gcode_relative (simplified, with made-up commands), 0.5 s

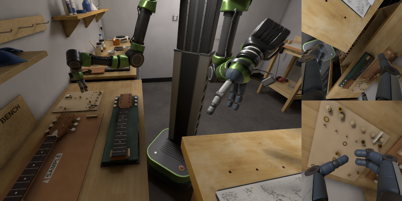R 465 -483 87, -2 4 -100, 30 95 3, 13, tips 0 -16 129, 12 14 131, -12 14 131. L 441 323 273, 27 -9 -96, 91 -31 29, 126, tips 0 75 145, 12 -74 147, -12 -74 147. Base. Camera 880 360 557, -67 -49 -56, -58 81 -2

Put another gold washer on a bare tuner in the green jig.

T1 G91 G1 X16.8 Y-60.6 Z-49.0 A-2.0 B-0.2 C-6.2 S13.1
T2 G91 G1 X0.0 Y-0.7 Z0.2
